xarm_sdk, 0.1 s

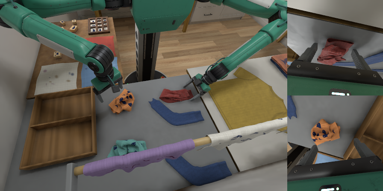R 467 -335 193, 0 0 -100, 50 -86 0, 101. L 453 119 20, 0 -58 -82, 100 0 0, 95. Base. Camera 826 -283 719, -50 15 -85, 24 97 3
right.set_servo_cartesian([466.7, -334.9, 192.5, 180.0, 0.3, 30.2])
right.set_gripper_position(778)
left.set_servo_cartesian([453.2, 119.1, 19.6, -179.7, 35.1, 90.3])
left.set_gripper_position(731)
base.move(0.0, 0.0, 0.0)

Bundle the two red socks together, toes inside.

right.set_servo_cartesian([467.6, -336.8, 192.4, 179.9, 0.4, 30.2])
left.set_servo_cartesian([453.1, 119.5, 17.0, -179.8, 35.1, 90.3])
